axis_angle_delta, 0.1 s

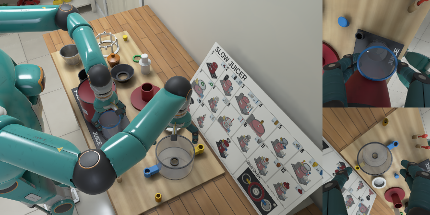R 495 -359 185, -1 1 -100, -86 50 1, 111, tips 0 -65 145, 12 64 147, -12 63 147. L 355 -126 93, 1 0 -100, -97 -26 -1, 73, tips 0 48 145, 12 -41 146, -12 -42 147. Base. Camera 217 -823 1007, 28 56 -78, 89 -45 0

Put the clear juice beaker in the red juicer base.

right position: 1.4 2.4 -0.2; gripper: 11.2; index: 0.0 0.0 0.0; middle: 0.0 0.0 0.0
left position: 0.0 0.0 -0.1; gripper: 7.3; thumb: 0.0 0.1 0.0; index: 0.0 -0.2 0.0; middle: 0.0 -0.2 0.0
base: 0.0 0.0 0.0
